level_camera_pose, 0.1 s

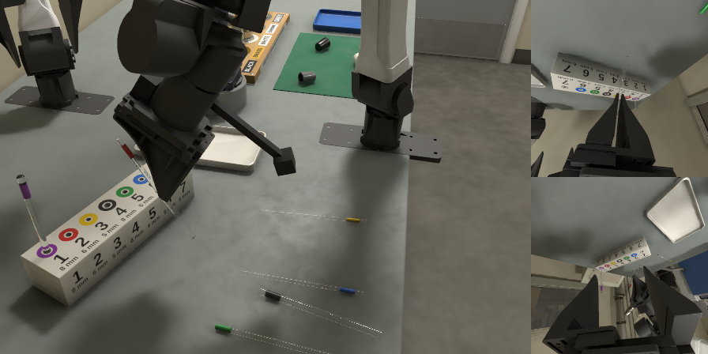R -301 300 672, 31 84 -44, 80 1 60, 75. L -116 390 479, -56 83 -2, -20 -16 -97, 5. Camera 491, 0 61 79, 100 0 0
R425575418531584456580501560075 L471597370444583498480484403005

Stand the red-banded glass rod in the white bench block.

R425575418532584456580502560075 L461592368427568503484487402000
